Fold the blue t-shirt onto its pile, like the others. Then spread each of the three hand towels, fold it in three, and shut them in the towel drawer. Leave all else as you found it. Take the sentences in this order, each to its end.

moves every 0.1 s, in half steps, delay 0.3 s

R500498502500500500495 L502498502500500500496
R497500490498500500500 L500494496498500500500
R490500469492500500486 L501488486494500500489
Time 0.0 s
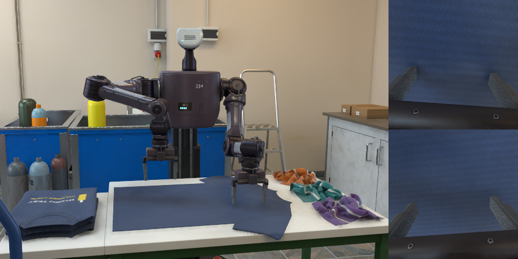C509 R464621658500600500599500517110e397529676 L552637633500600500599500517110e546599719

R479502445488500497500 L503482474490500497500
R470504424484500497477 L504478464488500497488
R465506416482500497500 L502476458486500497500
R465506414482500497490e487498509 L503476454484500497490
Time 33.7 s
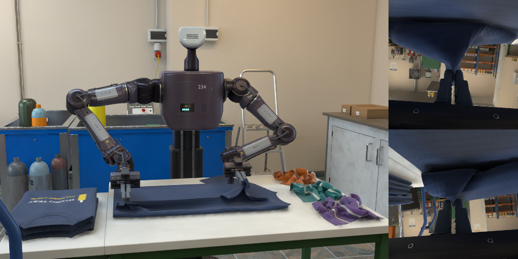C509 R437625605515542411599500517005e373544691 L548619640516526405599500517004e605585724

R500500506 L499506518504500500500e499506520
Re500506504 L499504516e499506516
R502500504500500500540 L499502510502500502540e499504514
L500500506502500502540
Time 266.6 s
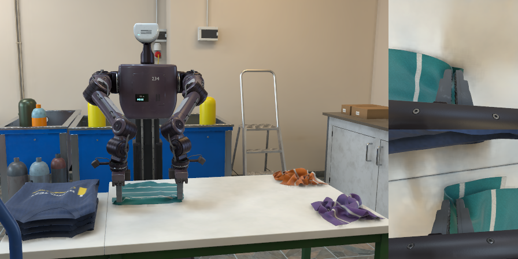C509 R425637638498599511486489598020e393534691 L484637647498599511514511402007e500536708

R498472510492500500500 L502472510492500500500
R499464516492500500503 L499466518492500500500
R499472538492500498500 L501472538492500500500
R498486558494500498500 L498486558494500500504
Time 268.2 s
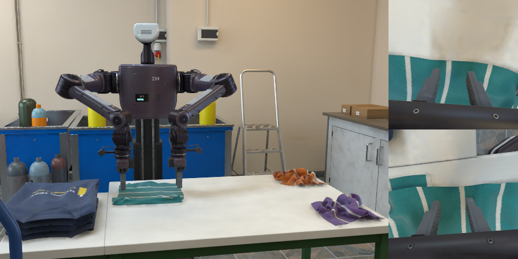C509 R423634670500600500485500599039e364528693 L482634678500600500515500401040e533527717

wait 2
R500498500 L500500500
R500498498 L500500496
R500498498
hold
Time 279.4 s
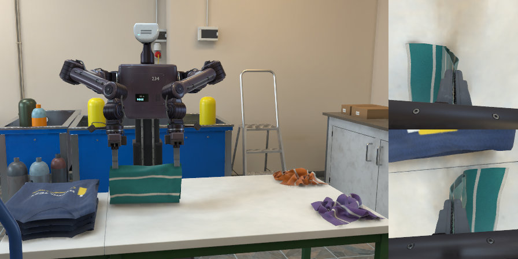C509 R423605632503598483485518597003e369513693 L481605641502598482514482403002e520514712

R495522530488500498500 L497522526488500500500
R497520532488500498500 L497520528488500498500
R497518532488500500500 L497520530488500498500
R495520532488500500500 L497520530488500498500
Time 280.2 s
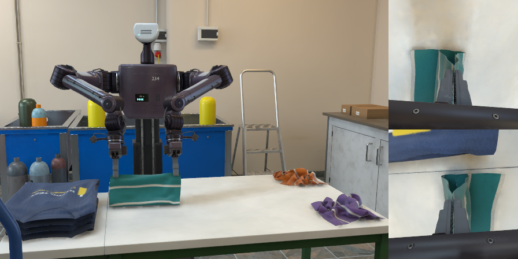C509 R421616644505594466486534593003e357518696 L480616651505594466514466407002e530518716

R495526528486500497500 L497524526486500497500
R497524526486500497500 L497526526486500497500
R495524528486500497500 L497524526486500497500
R497524528486500497500 L497524526486500499500
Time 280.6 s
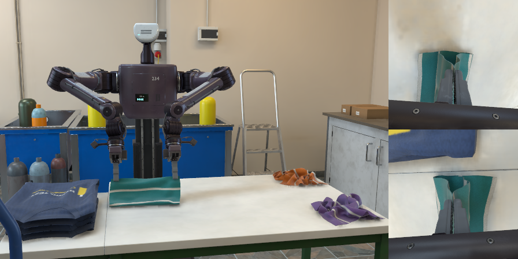C509 R420621649507590457487544589003e353521698 L479621656507590456513456411002e531520716

R497524526486500497500 L497526528486500499500
R497524526486500497500 L497526526486500497500
R497524526484500497500 L495524526486500497500
R497526526484500499500e488538506 L495524526486500497500
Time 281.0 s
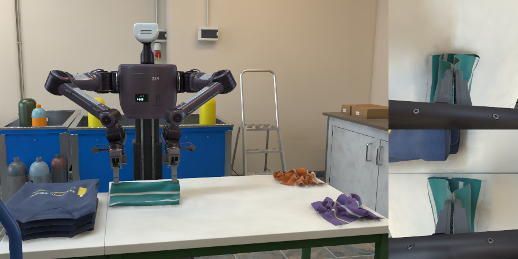C509 R419627655508585448488553584003e351525699 L478627662508585447513447416002e533524717

R495526526488500500500e480544511 L497526528486500497500
R495524526490500498500e482536513 L497524526490500498500
R497516520492500498500e492522508 L497516520494500500500e504526506
R497510514 L497510514496500500500e512526506
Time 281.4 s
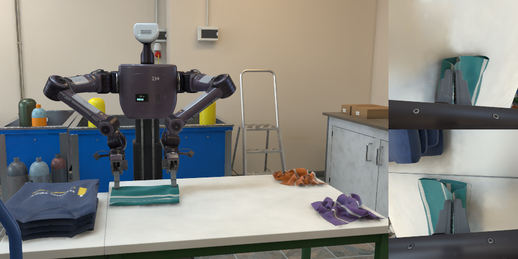C509 R418633660509579439488561578003e348532701 L477633667509579439512438422002e531529716

R502504508 L502506508e504514504
R502500504 Le504502498
hold
hold
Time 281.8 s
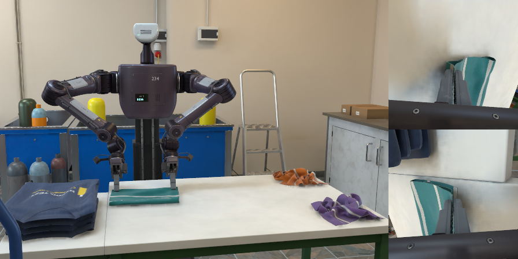C509 R418636663509577437489564576003e346535702 L477636670510577436512436424002e532534717

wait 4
R500498502500500500510 L500498502500500500510
R502498502500500500505 L500498502500500500504
R502498502498500500508 L500498504500500500508
hold
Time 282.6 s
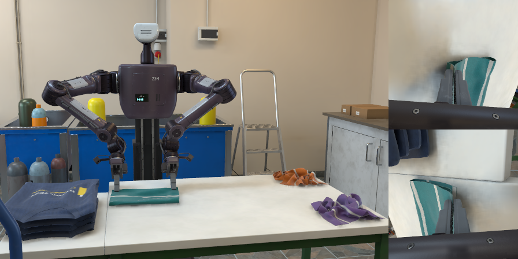C509 R418636663509577437489564576003e346535702 L477636670510577437512436424002e533534717

R500496504500500500505 L500498504498500500513
R500494506 L500496506
R500494510500500500508 L500494510502500500519
R497488522506500500500 L499486522506500500500
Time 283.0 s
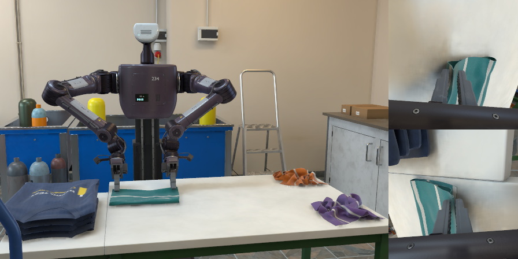C509 R418636663509577436489564576015e346535702 L477636670510577436512436424003e533534717

R495480536512500502505 L497478534512500502505
R495472538518500503500 L495470538518500503500
R497466532522500503503 L497466534520500503503
R499462520526500505500 L499464526526500503500
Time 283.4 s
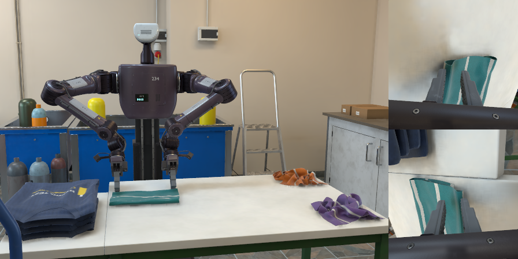C509 R417633668509580440489561579028e344535703 L476633674509580440512440421027e535533718

R502460512530500507503 L501462518530500505503e512468504
R504458508532500507500 L503458516532500505500
R504458508532500505500e518466487 L505458514532500505500
R504466506526500505500 L504466510526500503500
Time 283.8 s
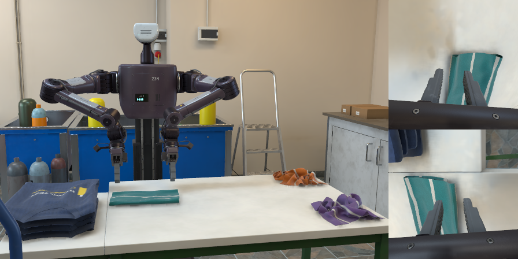C509 R417625673507590456487544589034e343532703 L476626680506590456513456411033e538528720

R502478504516500503500 L502476508516500503500
R502488504
R500496504502500500500 L500496502
R500498502
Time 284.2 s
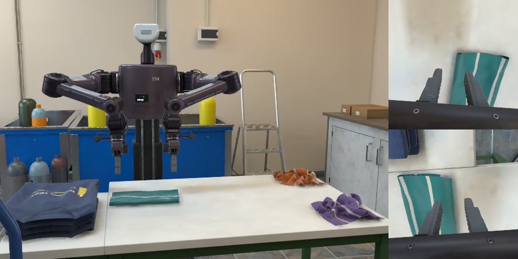C509 R418619673504596474486527595034e346526701 L477618682504596474514473405033e539523721

hold
hold
hold
R508498500502492500500 L498498508500492502500
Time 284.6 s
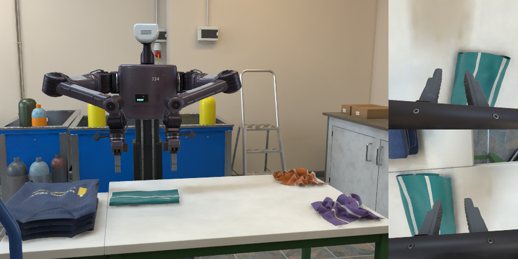C509 R418618674504597475486526596034e346526701 L477618682504597474514474404033e539523721

R518496499506484500503 L495496514502484506503
R528494497508476500500 L493494520502476510500
R534494495510468500500 L491494524499470514500
R534494495512466500500 L489494528499470514500
R534492495512466498500 L491494528499468514503
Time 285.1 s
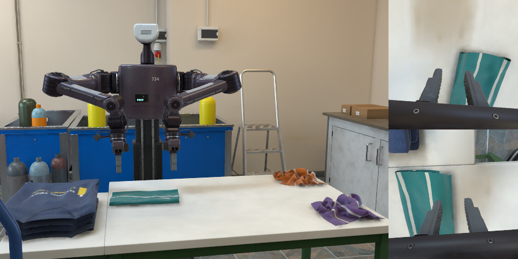C509 R420618673506597478478523595034e348526700 L476618684503597475523475406033e540524722

R534492495510466498500 L489494526499468514500
R532492495510466500500 L489494526501470514500e510502506
R532492495510466500500 L489494528501468514500
R534494495512466500503 L489492526499468514500
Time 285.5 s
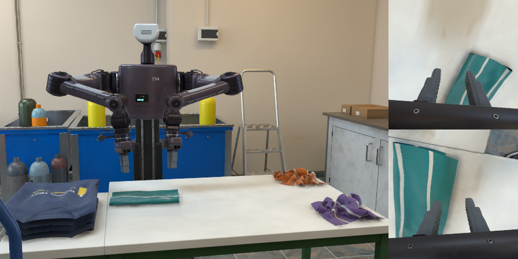C509 R428617671511599489454515587037e354525697 L474617689498597475547479414037e543526724

R534494497512466498500 L489494526499470514500
R532492495510468498500 L489492526501470514503
R530492495510468500500 L489492528501468514500
R530492497512466500500 L489494526499468514500
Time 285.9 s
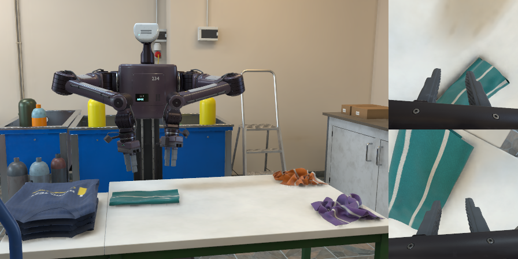C509 R435616670512599501432508573037e362524694 L472615695494596474568485428037e545527725

R532492497512466500500 L489494526499468514500
R530494495510468500500 L489492524501470514500
R522494497508476500500 L491494520502478510500
R512494498504484498500 L495496514500486506500
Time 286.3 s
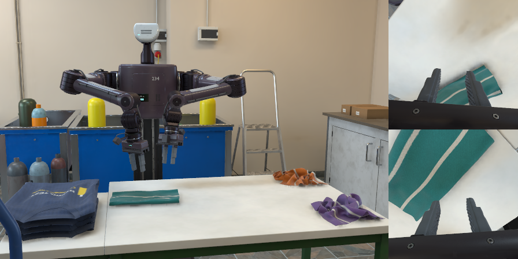C509 R442614669511599512416502554040e373522691 L469614700490596473585494447037e547529727

R504496500
hold
R498500502500500500500
Re508494500 L498500502
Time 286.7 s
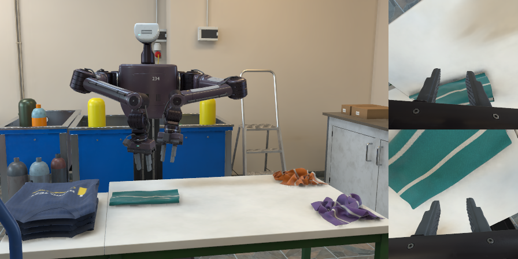C509 R447613667509598519408500540040e380522691 L468613703488595472592500460040e548530728

hold
hold
hold
hold
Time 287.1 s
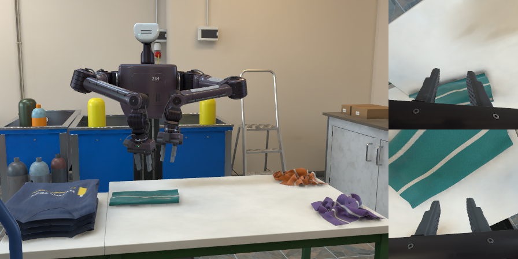C509 R447613667508598519408500539040e380521691 L468613703488595472592500460040e548531728

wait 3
R498500504
hold
R498498502
hold
hold
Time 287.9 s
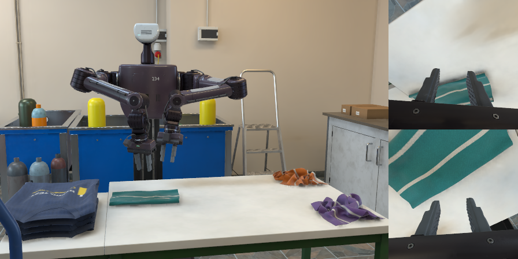C509 R447613668508598519408500540040e380521691 L468613703488595472592500460040e548531728

B501505506
B504515515
B506525526
B508535537
B510544546
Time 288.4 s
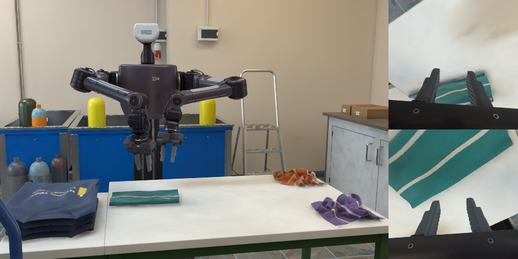C509 R449613667509598519408501538040e385521689 L470613704488595471592500461040e552531730

B511551553
B512555558
B512559562
B512561564
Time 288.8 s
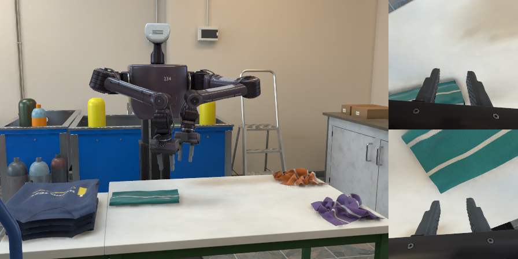C509 R481613669506598520404500527040e418521682 L498613707492595470596500473040e578531745

B512560564
B512558561
B511554557
R493498501500500500500 B510548551
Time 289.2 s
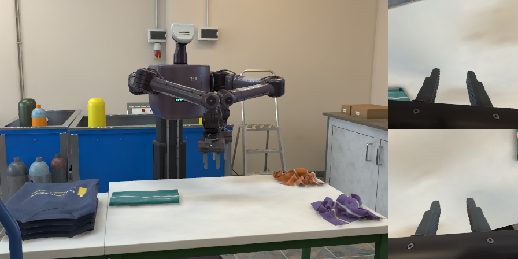C509 R530613679502598521400500508040e466521680 L539613720497595469600500491040e611531772

R493498501 B509541544
B507533535
B505523524
B503512513
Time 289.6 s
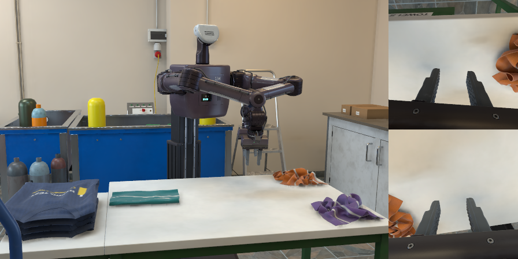C509 R572613696498598521400500491040e505521685 L574613738502595469600500508040e634531799

hold
hold
hold
hold
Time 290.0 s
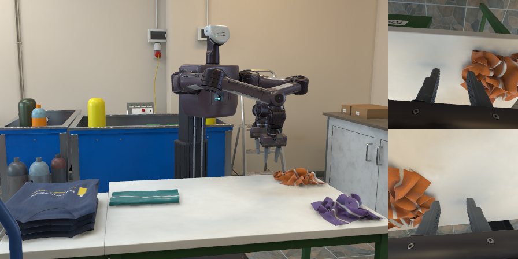C509 R586613704497598520401500485040e517521688 L586613746504595469599500515040e640531807

hold
hold
hold
hold
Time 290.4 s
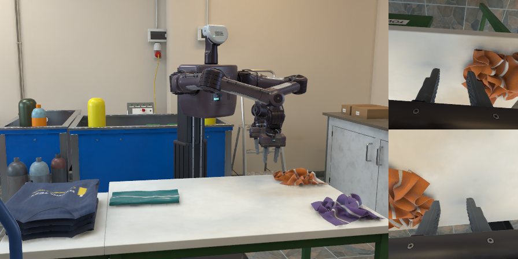C509 R585613703497598521401500485040e517521688 L584613745505595469599500514040e640531808

hold
R504506505500508500497 L503504499
R512514508498518499490 L511510498500500500503
R518522512498526499500 L517516497
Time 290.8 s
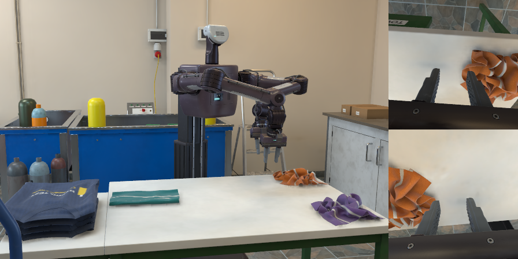C509 R586613703497598521401500485040e517521688 L585613745504595469599500514040e640531808

R520526513497532498483 L519518496502500501504
R523528513498536496500 L519520496503500499500
R523528513498536496494 L521520495503500499506
R523528513497536498500 L521520495
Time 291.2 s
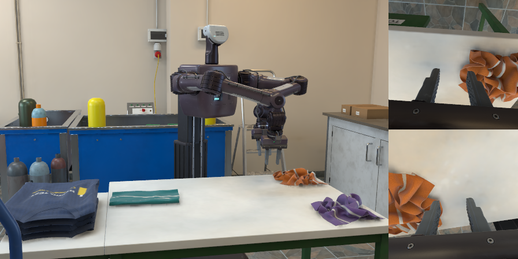C509 R589617705500598520400500500026e518525689 L588616744504595470599500514040e640532811

R524530514497536498493 L521520495500500500508
R524530514499536497500 L521520495500500500500
R523528513499534497500 L522518496
R521528512497534498500 L521518495503500499500
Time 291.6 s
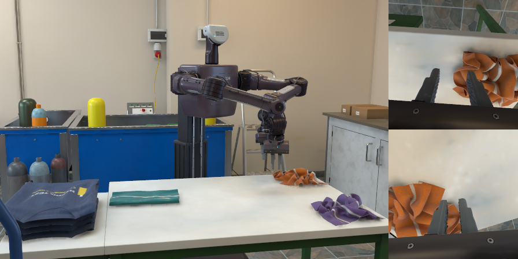C509 R594624708507598517404502528010e520531690 L593621743504596471599500514048e641534813

R520528513497534498491 L519520493
R515520510497526498500 L513514494
R508512506498516499500 L508508498500500500503
R502504504 L502502501
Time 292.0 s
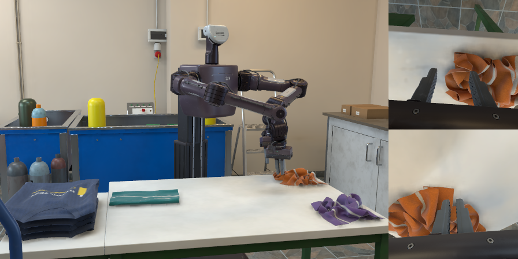C509 R600631710513598513415504552002e522538692 L598625742504596473599500514048e641536814

hold
R497498501
L498498499500500500503
hold
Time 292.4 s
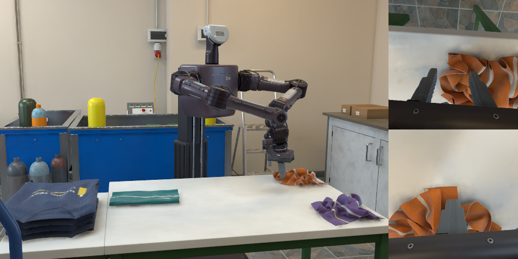C509 R602633712514598510421505561000e523539693 L600627741504596473599500514048e641536815

hold
hold
R498504499 L497502501
R498510499 L497506501500500500497
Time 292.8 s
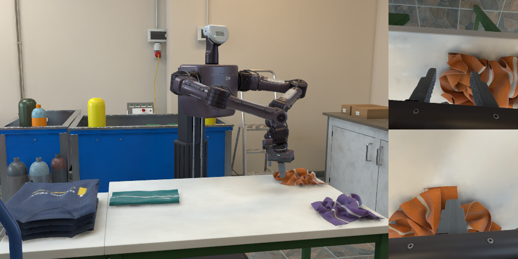C509 R602633712514598511421505561000e523539693 L600627741504596473599500514051e641536815

R498516499502502501500 L497512501
R502520497 L498514499
R502520497502500501500 L498514499
R501520498 L498512499
R500514500 L498510499e498500492
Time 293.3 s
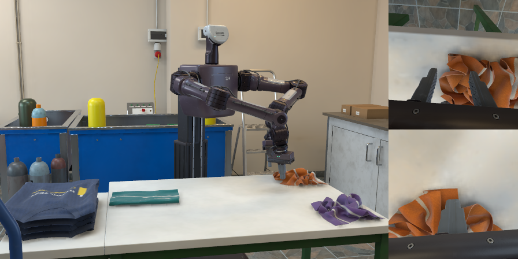C509 R602636711514598511421504561000e524541694 L600629741504596473599500514048e641538815

R498508499500500500510 L498506499500500500497
R498504499500500500508 L498504499
R498504499500500500512 L499508502
L499510502
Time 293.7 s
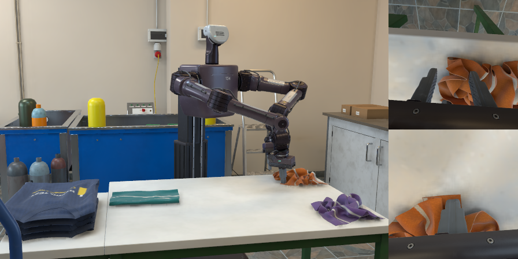C509 R603640711513598512421503561000e526543695 L600632741504596473599500514048e640538814

R498504499500500500509 L500510500
R502504497 L497508501
R503504495500500500517 L497508501
R501504496 L497508501
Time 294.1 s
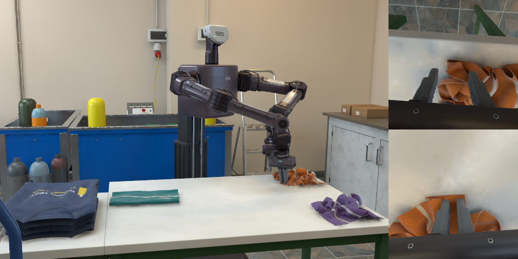C509 R604640710513598512421503561007e526543696 L600634740504596473599500514045e640539814

R499504497500500500506 L497508501
R501504496 L497508501
R502504497500500500505 L498508499
R503504495
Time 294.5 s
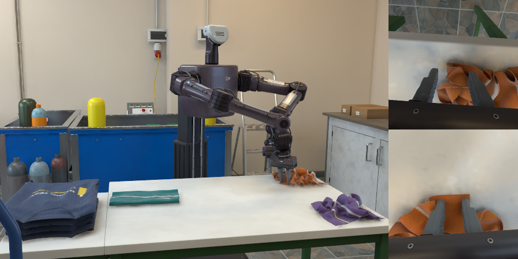C509 R605640709513598512421503561030e527543697 L600636741504596473599500514045e640540814

R502504497
R501504496498500499497 L499500502
R501504496498500499490
R501504496498500499490
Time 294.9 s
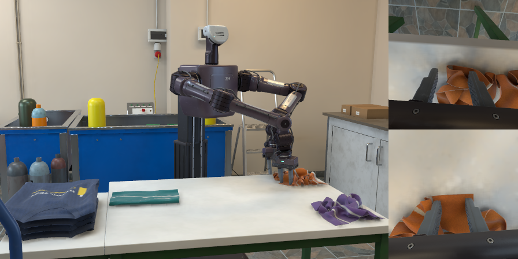C509 R606640708513598513421502561036e528543698 L600638740504596473599500514045e640541814

R499504497498500499490
hold
R498504499498500499509
hold
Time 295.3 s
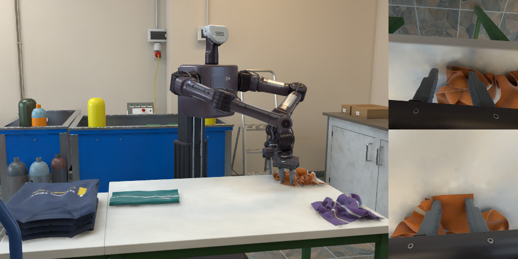C509 R607640708513598512421502561036e529543698 L600638741504596473599500514045e640541814

hold
hold
hold
R494504501502500501495 L498498499501500498495
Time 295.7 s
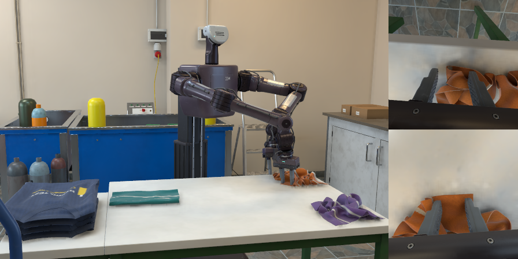C509 R607640708513598512421503561035e529543698 L600638741503596473599500514045e640541814

R496506502502500501490 L500498500501500498489
R497506501500500500490
R498504499500500500490 L499498502500500500484
R499504497500500500493
R502504497498500499491 L500500500500500500493
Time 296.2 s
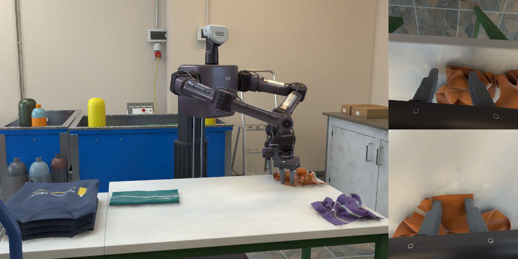C509 R607640708512598513421502561028e530543699 L600638740504596473599500514041e640541813

R502504497499500497490 L500500500
R501504496499500497490 L500500500500500500494
R501504496 L500498500
R501504496498500499497 L500498500500500500495
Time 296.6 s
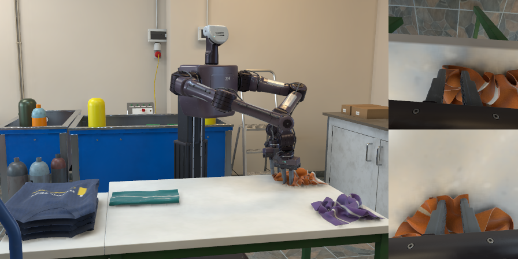C509 R608640707512598513421502561015e531543700 L601638741504596473599500514022e640541814

R502504497 L500498500
R502504497498500499497 L500500500498500499496
R501504496 L500500500
R499504497498500496505 L499500502
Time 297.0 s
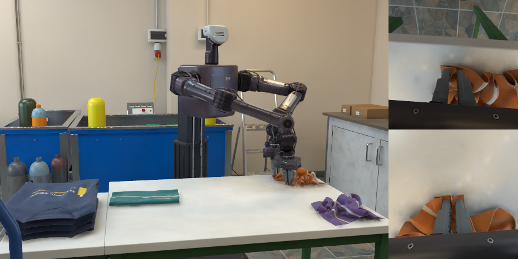C509 R609640706512598512421502561007e531543700 L601638741504596473599500514011e640541814

R499504497
Re507496504
hold
R497504501500500500495
